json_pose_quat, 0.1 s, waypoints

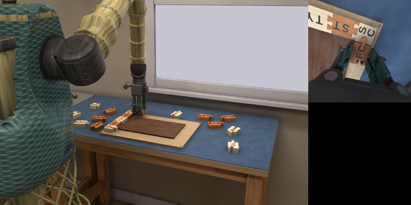R 751 -154 55, 0 0 -100, 99 -10 0, 43. Base. Camera -841 -752 678, 90 29 -33, 30 -95 -1
{"arm": {"position": [0.751, -0.154, 0.055], "rotation": [0.001, -0.742, -0.671, 0.001], "gripper": 0.043}, "base": [0.000, 0.000, 0.000]}

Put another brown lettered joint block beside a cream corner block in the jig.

{"arm": {"position": [0.751, -0.154, 0.049], "rotation": [0.000, -0.741, -0.672, 0.001], "gripper": 0.034}, "base": [0.000, 0.000, -0.001]}
